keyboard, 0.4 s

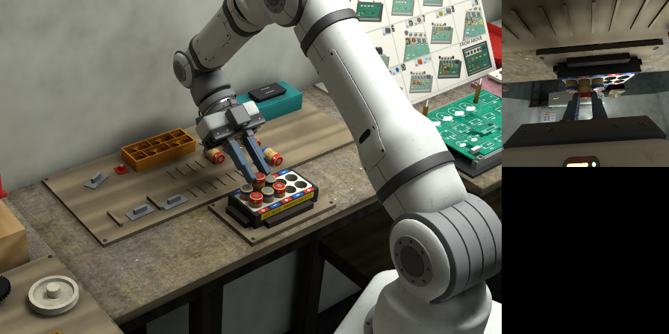R 48 778 1126, 51 58 -64, 78 1 62, 21. Camera 848, 3 56 83, 100 -5 0

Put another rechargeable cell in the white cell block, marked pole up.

> f1 z15
